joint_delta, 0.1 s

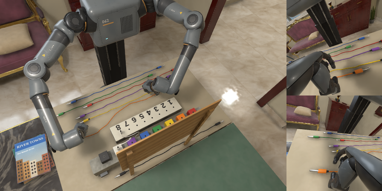R joints 50 67 -67 60 -82 96 42, 478 -428 891, 1 -30 -95, -79 58 -19, 13, tips 17 26 107, 26 67 109, 6 44 75, -13 40 67. L joints 89 41 -112 85 -51 71 65, 423 72 918, 8 20 -98, 94 32 15, 13, tips 17 -26 108, 26 -67 109, 6 -44 75, -13 -40 67. Torso joints 721. Base. Camera 931 -297 1896, -44 26 -86, 47 88 3

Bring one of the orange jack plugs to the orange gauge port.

R527445466437463542487501t500500500i500500500m500501500r500500500 L486468467453504543524501t500501500i500500500m500501499r500499499 B500500500
